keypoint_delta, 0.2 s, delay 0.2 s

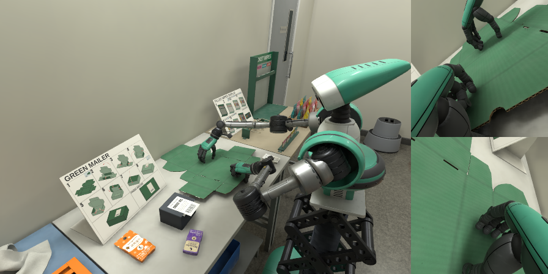R 12 741 1230, -2 100 2, -80 0 -61, 56, tips 15 11 125, 21 82 125, 4 82 125, -12 82 122, -27 84 109. L 166 747 1047, -29 93 22, 76 36 -54, 29, tips 16 -17 107, 16 -78 108, 6 -44 74, -10 -40 66, -22 -39 59. Base. Camera 758, 0 43 90, 100 1 0

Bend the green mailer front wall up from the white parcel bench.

R502511501508499503498500496t506499500i499509500m500504500r500503500l500503500 L498502502496498501503501497t500500500i500500500m500500500r500500500l500500500 B500500500
